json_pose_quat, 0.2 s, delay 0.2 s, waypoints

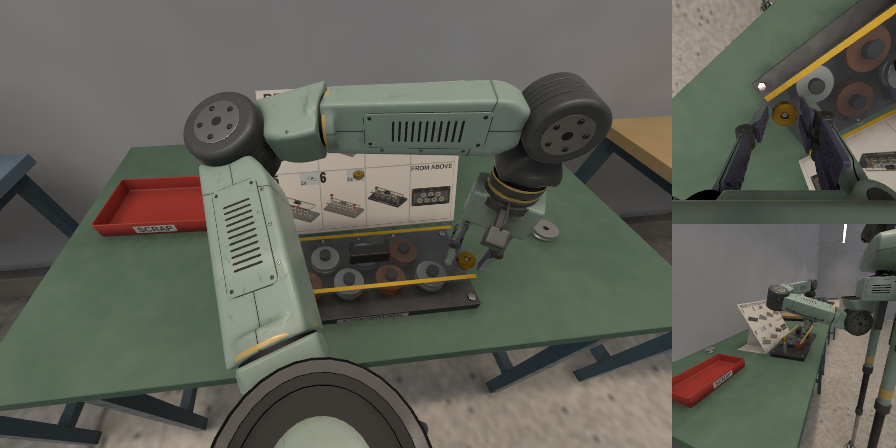R 474 -266 108, 0 0 -100, 59 81 0, 38. Base. Head -7 49. Camera 234 -9 495, 66 -8 -75, -12 -99 0
{"arm": {"position": [0.474, -0.266, 0.108], "rotation": [0.000, -0.310, -0.951, 0.000], "gripper": 0.038}, "base": [0.000, 0.000, 0.000], "head": [-0.120, 0.849]}

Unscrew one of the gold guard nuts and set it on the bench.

{"arm": {"position": [0.473, -0.265, 0.105]}}
